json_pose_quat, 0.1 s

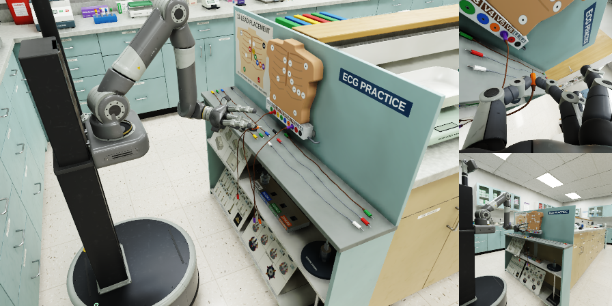R 566 -113 905, 69 -71 -13, -38 -51 77, 5, tips 0 -19 175, 30 94 176, 0 8 177, -30 94 177. Base. Camera 5 -1159 1580, 33 76 -56, 91 -42 -2
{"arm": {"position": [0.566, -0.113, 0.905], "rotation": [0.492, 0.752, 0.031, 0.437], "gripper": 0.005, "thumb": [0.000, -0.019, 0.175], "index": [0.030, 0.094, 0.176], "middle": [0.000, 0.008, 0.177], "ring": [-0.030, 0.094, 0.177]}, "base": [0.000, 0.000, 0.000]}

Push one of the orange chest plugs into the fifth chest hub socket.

{"arm": {"position": [0.580, -0.102, 0.889], "rotation": [0.477, 0.747, 0.112, 0.450], "gripper": 0.000, "thumb": [0.000, 0.007, 0.162], "index": [0.030, 0.095, 0.176], "middle": [0.000, -0.029, 0.153]}}
